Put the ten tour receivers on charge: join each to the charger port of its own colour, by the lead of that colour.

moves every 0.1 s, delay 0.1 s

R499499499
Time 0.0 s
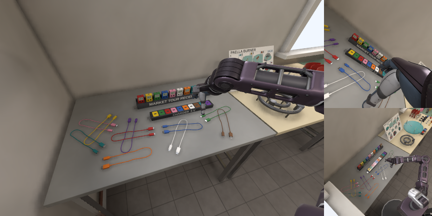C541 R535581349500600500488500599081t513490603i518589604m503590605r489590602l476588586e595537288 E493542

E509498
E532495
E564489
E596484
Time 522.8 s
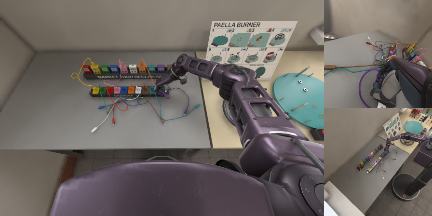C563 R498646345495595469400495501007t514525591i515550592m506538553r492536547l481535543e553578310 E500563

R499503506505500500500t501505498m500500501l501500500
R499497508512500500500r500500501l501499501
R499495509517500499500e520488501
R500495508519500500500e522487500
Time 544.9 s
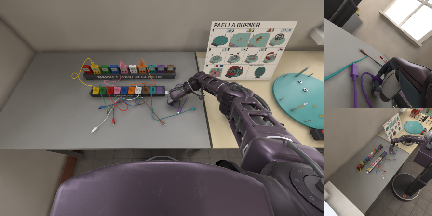C563 R510656337461591489418460458000t514529591i516546593m506537553r492535547l482535543e557590302 E500563

R503498501506496483500t500496500i500504500r500499500
R504498502506494483500t500494500i499507499
R504499502506493483500t499487501i498515498m500499504r500499502l500499501
R504499502506491485500t500493500i499511499m500499506r500499505l501498503
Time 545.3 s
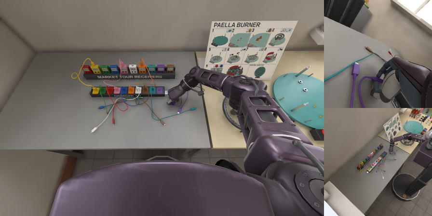C563 R513656338484598494414483451008t514524591i515551592m506537553r492535548l482535543e562583304 E500563

R502500501505490488500t500497500i500506500m500499507r500500504l501498505
R499500499503492493500t500502499m500500505r500500503l500499504
R496500497501494497500i500499500m500500504r500500502l500500503
hold
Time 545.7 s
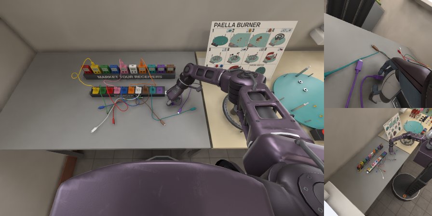C563 R514657339498600498419497441017t514519591i514560592m506536561r492534552l482533548e560579307 E500563

R497500499r500500502
R499500499l500500501
Rr500500502
hold
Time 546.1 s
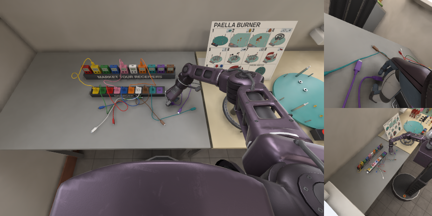C563 R513657338498600498420497440015t514520590i514559592m506536562r492534555l482533550e559579307 E500563

R499499499500495500500
R498498499500488500500
R497498499500481500500
R496499498500479500500
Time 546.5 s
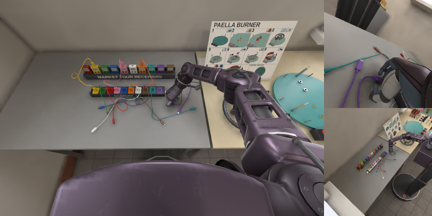C563 R513656338498600498427497432015t514520590i514559592m506536562r492534555l482533550e557579308 E500563

R496500498500479500500
R497501498500479500500e472498505
R497502498500483500500
Re484496503
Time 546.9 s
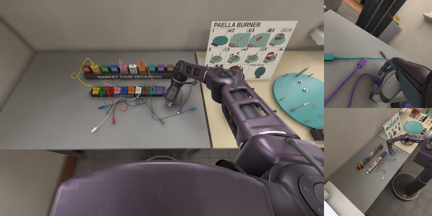C563 R512657338498600497449497414015t514520590i514559592m506536562r492534555l482533550e547580310 E500563

R498501499
hold
hold
R500500499
hold
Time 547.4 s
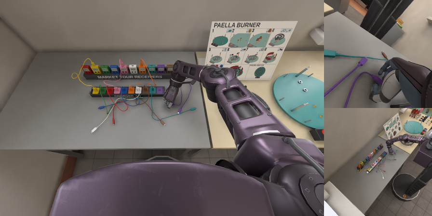C563 R512657338499600497453497412015t514520590i514559592m506536562r492534555l482533550e543579310 E500563

Rt501505500i501495500
hold
Ri500495500
Ri500495500
Rt500501500i500495500
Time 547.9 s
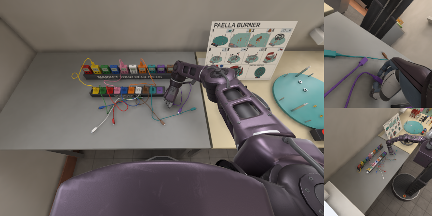C563 R512657338499600497453497412008t515524590i515554592m506536562r492534555l482533550e543579310 E500563

Rt500501500i501495500
Rt500503500i501495500
Rt500503500i501495500
Rt500503500i500495500
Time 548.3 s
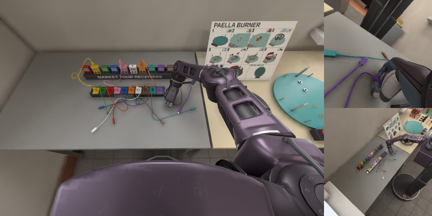C563 R512657338499600497453497412003t515526590i516548592m506536562r492534555l482533550e543579310 E500563

Rt500499500i500499499
Rt500502499i500497498m500500499r500500499
Rt500504497i501495496m500500498r500500498l500500498
R499499499t501506497i501494496m500500497r500500497l501500498
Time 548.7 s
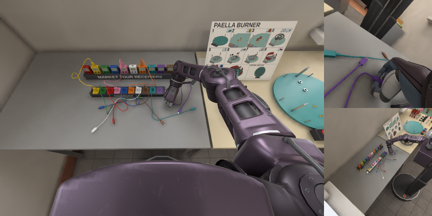C563 R512657338499600497453497412002t515527590i516546592m506536562r492534555l482533550e543579310 E500563

R499496499
R499491499t500506498i501493497m500500497r500500498l501500498
R499485499t500506498r500500498
R499480499m500500497r500500498l500500498
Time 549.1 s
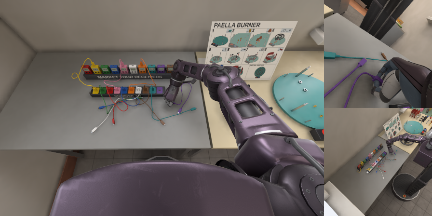C563 R512655338499600497453497412000t515528590i516546592m506536558r492534552l483533547e544578311 E500563

R499474499m500500497r500500498l500500498
R499472499
R499480499m500500497r500500498l500500498
hold
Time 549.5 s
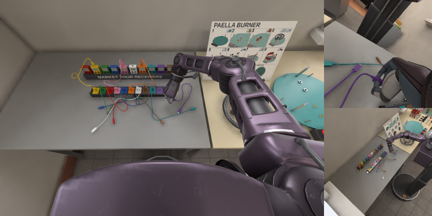C563 R512646338499600498453497412000t514528590i516545592m506536555r492533550l482533545e551571313 E500563

hold
Rm500501499r500501499l500501499
hold
R499497504501504501500t502509496i502491494
R498494513502513503500r499501499l500501499e505495501
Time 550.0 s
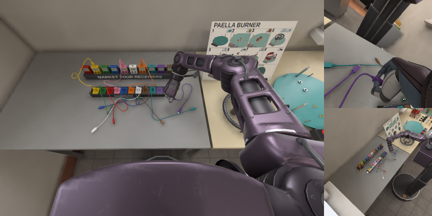C563 R512645338498600498452497412001t514528590i516545592m506537553r492534548l482534543e552570313 E500563

R498491520503522504500t501511496i502489493
R498489524504528505500t501511496
R496490524505531506500
R495492523506533506500r500501500
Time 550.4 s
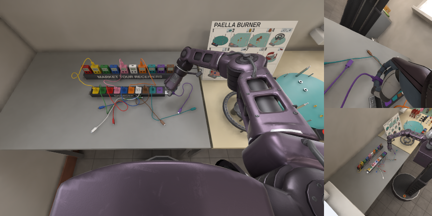C563 R511641346493600503428497430000t515528590i517545592m506537553r491535547l482535543e556568312 E500563

R494494522507533505500
R492495523507533504500e520494494
R489497524508533504500e513493497
R485500526508533503500e505493499
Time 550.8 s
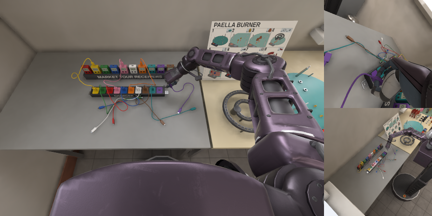C563 R508639358491598518404496474000t515529590i517545592m506537553r491536547l482535542e565566310 E500563

R480506523507526502500e492499503
R473513519504515501500
R473518512502506500500
R481519505
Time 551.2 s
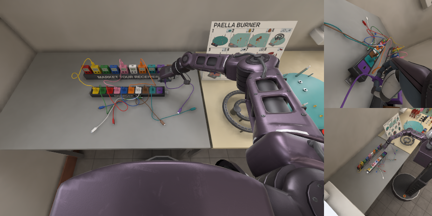C563 R499644366495597525400495498000t514529590i517545592m506537553r491536547l482535542e558569311 E500563

R491514500
hold
hold
R499500499
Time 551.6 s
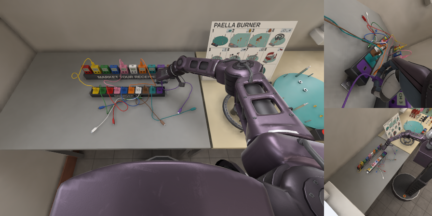C563 R497647366495597525400495498000t514529590i517545592m506537553r491536547l482535542e555572311 E500563

hold
hold
hold
R499504498t502509496i501490493
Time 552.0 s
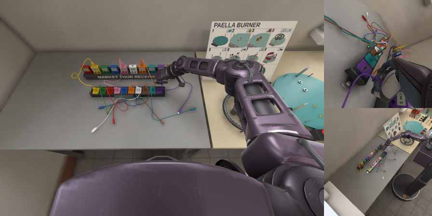C563 R497647366495597525400495498000t514529590i517545592m506537553r491536547l482535542e555573311 E500563

R500508498t502507497i500491494m500501500
R500509498t502506497i500492495
R500506500t502505498
R499505501i498494496
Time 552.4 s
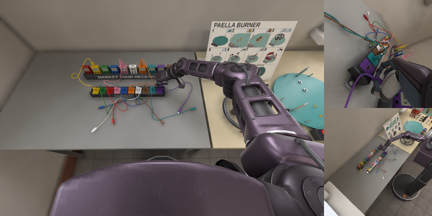C563 R498650366495597525400495498001t515528590i516545592m506538553r491536547l482535542e555575311 E500563

R499505502t501505498i501495497
R498505501l500500501
R499505500m500499501
R499505499t500504499i501496498r500500501
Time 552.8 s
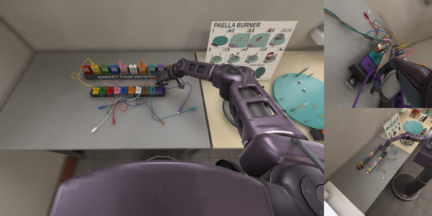C563 R498652367495597525400495498001t516527591i516545592m506538553r491536547l481535543e553577310 E500563

R499504499t499505498m500499502
Rl501499501
R499501498r500500501
hold
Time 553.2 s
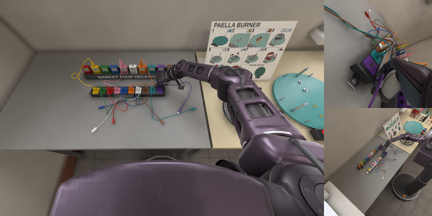C563 R497654367495597525400495498001t515528591i516545592m506537555r491536548l482535544e552578310 E500563

hold
hold
R499490500t501507497i501493496
R499480501499500500500t501509496i501491495r500500499
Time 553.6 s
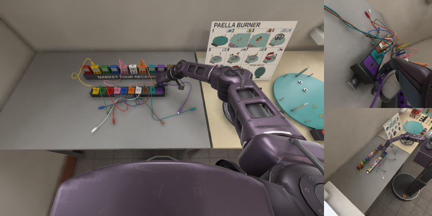C563 R498654367495597525400495498001t514528591i516545592m506537555r491536549l482534544e552578310 E500563

R500473496493500500500t501510496m500501499l500501499e507478507
R499475488486500500500e504478506
R499483477480500500500m500501498r500501499
R499492470476500500500
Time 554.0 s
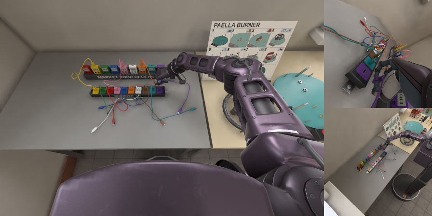C563 R497644364495599514400495499000t513528591i521544592m506538554r492536548l482535543e554571312 E500563

R499498465474500500500
R499500465475500500500
R499504467479500499500e500513496
R499509471484500499500
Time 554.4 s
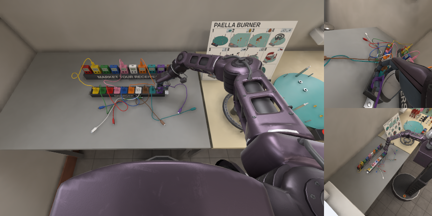C563 R498644350495598480400495501000t513528591i521544592m506538553r492536548l482535543e554571312 E500563

R499514481491500500500
R499517492
R499513500
R499506505503500500500
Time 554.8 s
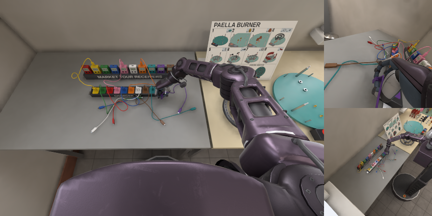C563 R497649343495595469400495501000t513528591i521544592m506538553r492536548l482535543e553577310 E500563

R499498507509500499500
R499494508514500499500
R499493508518500500500
R499494508520500501500
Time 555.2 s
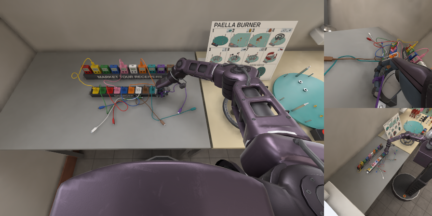C563 R497649347495598482400495501000t513528591i521544592m506538553r492536548l482535543e555576310 E500563

R499495506519500501500
R499497504516500500500e514490499
R499499503510500500500e506492501
R499499501
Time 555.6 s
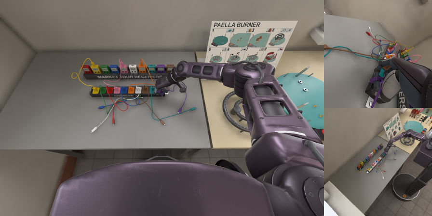C563 R497648350495600505400495499000t513529591i521544592m506538553r492536548l482535543e562572309 E500563

R499498499
R500496497
R499493497498500500500
R499491498496500500500
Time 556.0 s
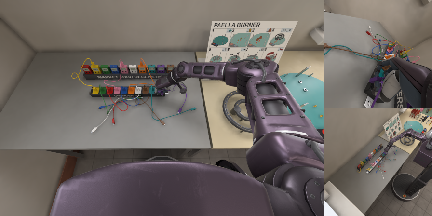C563 R497646349495600507400495499000t512529591i521544592m506538553r492536548l482535543e564570310 E500563

R499493499
hold
hold
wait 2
R497497501498512491500t504512494i497490494
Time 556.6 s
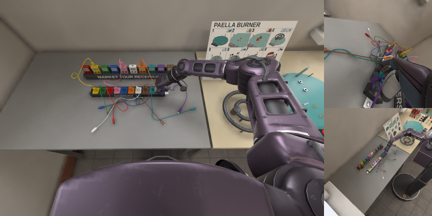C563 R497645349494600504400494500000t512529591i521544592m506538553r492536548l482535543e563569310 E500563

R497495504497525483500t505518489i498486489m500500501
R496492506497532483500t505521487i500482486e467445518
R498492506497533487500i504480484e464454513
R499493505496534493500i505480483m500500499r500500499
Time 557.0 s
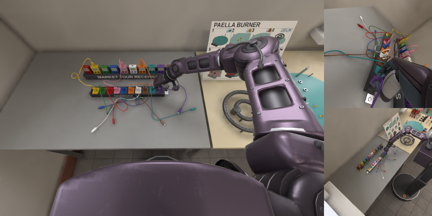C563 R497643351511599500404511525000t513529591i516545593m506538553r492536548l482535543e556556315 E500563

R499494505497534497500t505521486e473473504
R498496504498532500500e487487501
R498498504500531501500e506507500
R498500504503531503500
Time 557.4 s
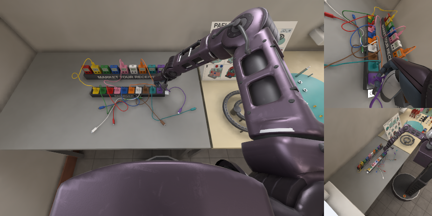C563 R497641353515598489425519563000t512529591i516545593m506538552r492536547l482535543e546545317 E500563

R498501506506533504500e529535494
R498501506508534505500e525539493
R500501507510534505500
R498502506512533504500
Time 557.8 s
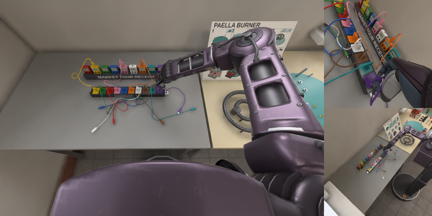C563 R496642355506599490458511590000t512529591i516545593m506538552r492536547l482535543e554556315 E500563

R497503505513531503500
R497503502509522502500
R498501500505511501500
hold
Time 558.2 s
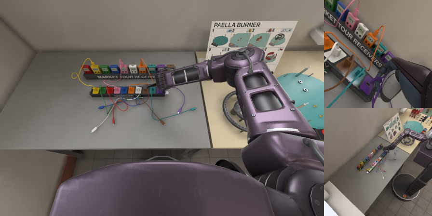C563 R496643357500600504497496600000t512529591i516545593m506538552r492536547l482535543e553565314 E500563

R500500499
hold
hold
hold
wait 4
